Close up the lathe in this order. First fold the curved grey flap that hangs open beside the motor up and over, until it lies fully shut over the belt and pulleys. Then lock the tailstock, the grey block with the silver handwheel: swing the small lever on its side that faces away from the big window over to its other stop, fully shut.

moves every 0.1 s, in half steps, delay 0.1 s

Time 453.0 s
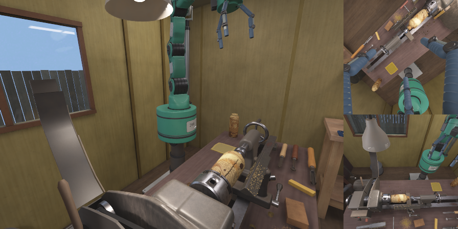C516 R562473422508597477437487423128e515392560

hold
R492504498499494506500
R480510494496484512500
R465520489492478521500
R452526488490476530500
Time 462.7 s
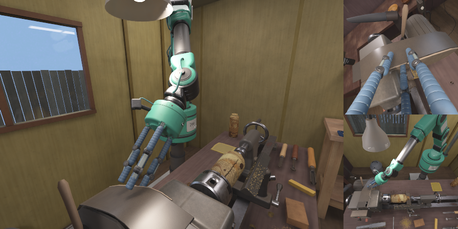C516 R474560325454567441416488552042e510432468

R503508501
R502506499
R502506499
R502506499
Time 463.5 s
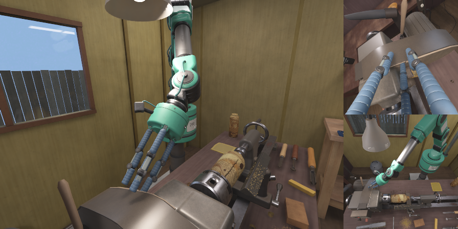C516 R476562326455567442415488552042e511432468

R512492519499502498500
R513484525497504495500
R513476532493510493500
R514474538491514489500
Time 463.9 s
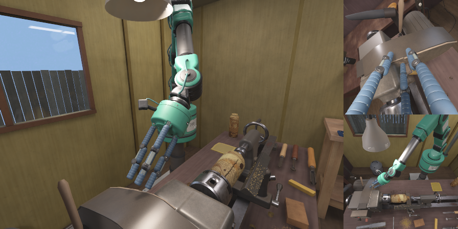C516 R478560331455567441417492555042e512428472

R514474534490514488500
R508478528493512488500
R504488514
hold
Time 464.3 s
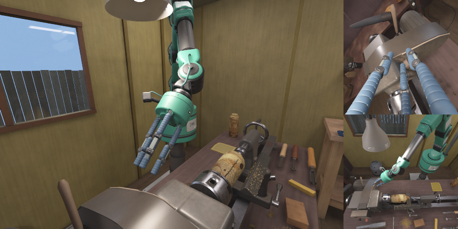C516 R481555336455567441421501562042e513424477

hold
hold
R510494508494508494500
R523490514489518486500
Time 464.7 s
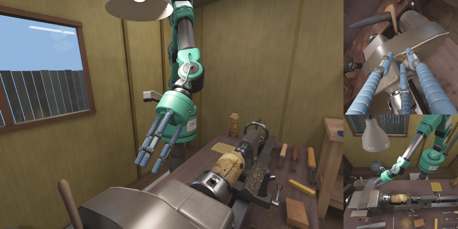C516 R481555336455567441423503563042e513424478

R537484522485524479500
R544482525483526477500
R550478530483526477500
R556478533482526476500
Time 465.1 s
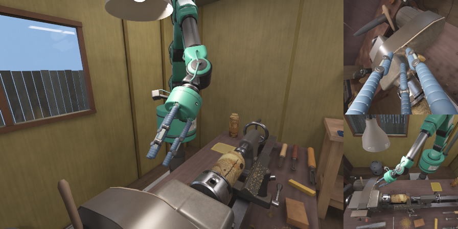C516 R490552341454567442437522574042e517420482

R562480534482526476500
R563482536483526477460
R564482535483526477460
R566486537483526477460
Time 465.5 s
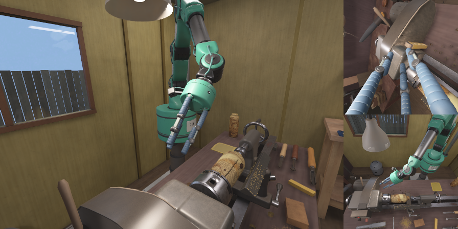C516 R503548349455567441457541580041e523416489

R564492538482526476460
R566492537482526476500
R566494537483526477500
R566498534483526477500
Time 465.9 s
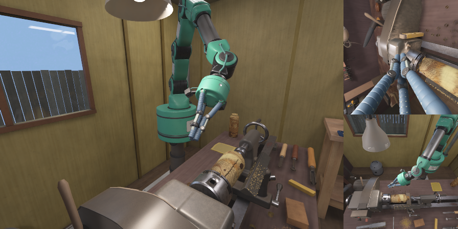C516 R516546356455567441480557580002e528414495

R567500536482528476500
R566498537482528476500
R564498538483526477500
R566498537483526477500
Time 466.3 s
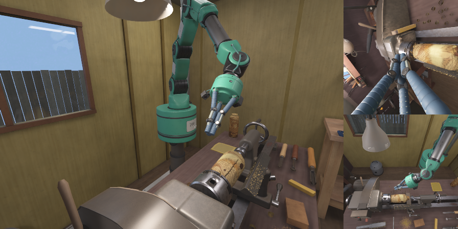C516 R530546364454567441505568573002e534413499

R567500536487528475500
R567502536492528472500
R568506533501528471500
R568508533508528471500
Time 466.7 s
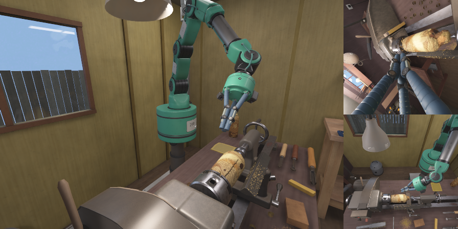C516 R544546371456571446532569565002e539412502

R570512532512528471500
R569516530512528471500
R569518527514530473500
R571520526513530475500
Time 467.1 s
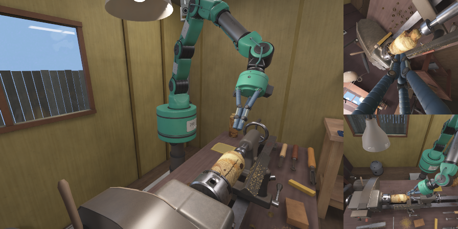C516 R558549378461583460558556560002e543413501

R573520525513532475500
R569522527513532475500
R568522526514532477500
R568524526515534479500
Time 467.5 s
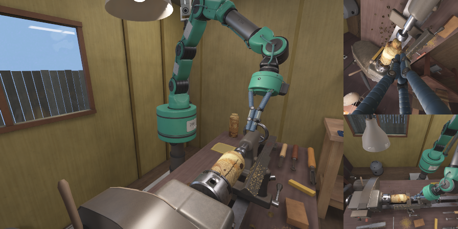C516 R574554384468592478580538546002e548416497

R568526526516534480500
R564532526516534480500
R559536527515534483500
R552536526517536485500
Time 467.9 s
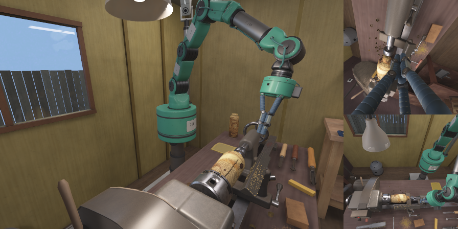C516 R586560389475597493592526530002e553422491

R535536523513538487500
R517538515506538491500
R503534512501532494500
R501524509499522498500
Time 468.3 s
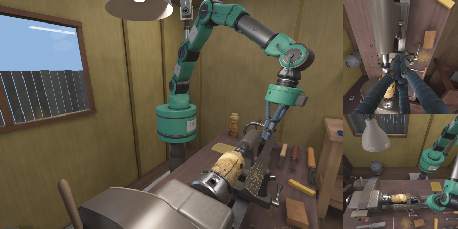C516 R591567393481598504598519507002e555427486

R500512504497512499500
hold
hold
hold
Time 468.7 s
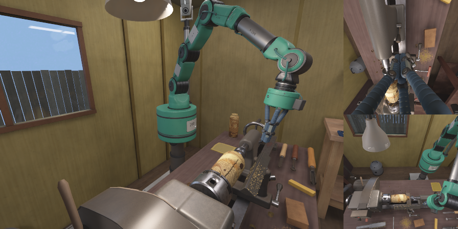C516 R591569394482598504598518501002e555427486

hold
R496518500498508501500
R491538501498516501500
R487560501497524502500
R486566500494528501500
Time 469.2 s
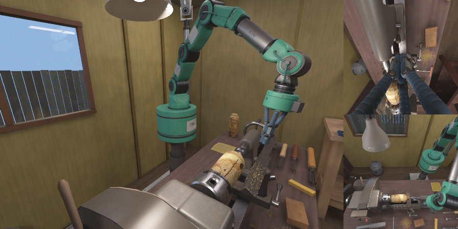C516 R590574394481598505598519494002e556430483

R485570502493530500500
R487566501493528500500
R487558501494524501500
R491548501496518500500
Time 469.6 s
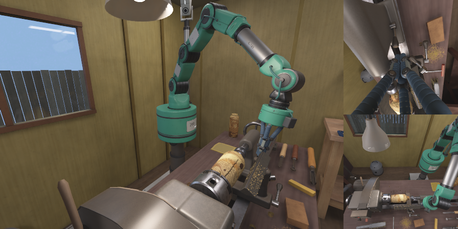C516 R587588394481598504594519473002e557435478

R494538501
R494530501
R495528503500500500500
R495526503
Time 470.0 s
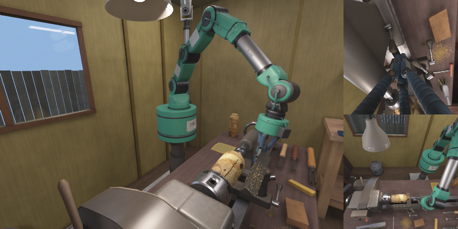C516 R585596394482598504593519467002e557438476

R500512507
R506496510
R510484512
R512482516
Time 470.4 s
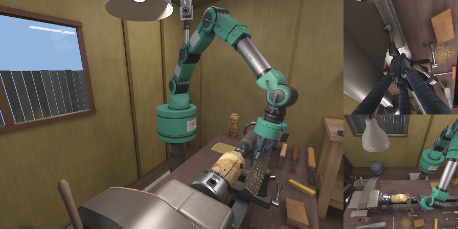C516 R586598396481598504593519467002e558438477

R517478520
R520478525
R522482528
R524486530
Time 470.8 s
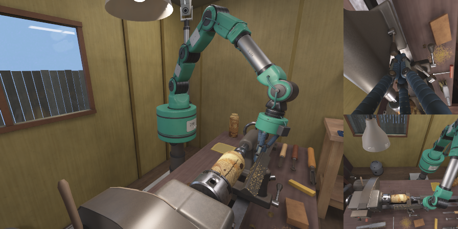C516 R589593399481598504593519468002e559435481

R525492532
R525496532
R524500530
R524504530
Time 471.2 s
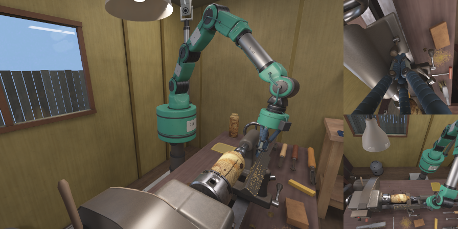C516 R593592405481598504593519467002e561433484

R521506527
R518508524
R517510523
R515512521
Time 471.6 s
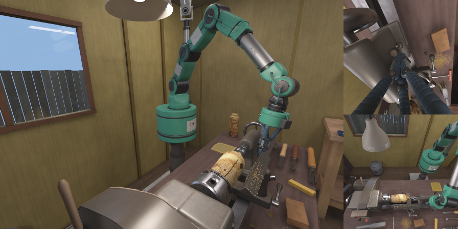C516 R597592408481598504593519468002e562432486

R515514521
R515516521
R517518523
R518520524
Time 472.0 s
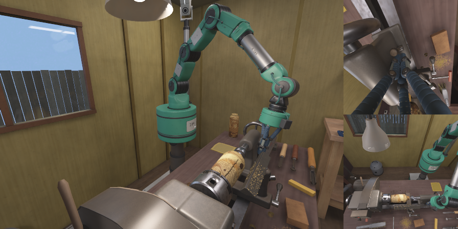C516 R598593410480598503593520468002e564432487

hold
hold
R505510508
R497500495
